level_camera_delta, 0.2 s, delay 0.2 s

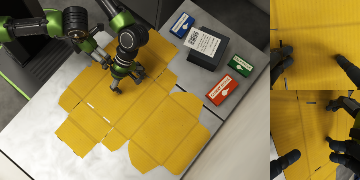R -107 1178 400, 47 79 -41, 59 -62 -51, 46, tips 0 -32 130, 12 31 131, -12 31 131. L -13 1229 345, 18 97 -17, -78 3 -63, 80, tips 0 49 145, 12 -48 147, -12 -48 146. Base. Camera 2030, 1 97 25, 100 -1 0

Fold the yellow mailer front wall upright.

R471507501500500500501t500501499i500500500m500500500 L497519504502500500508t500507501i500500500m500499502 B500500500
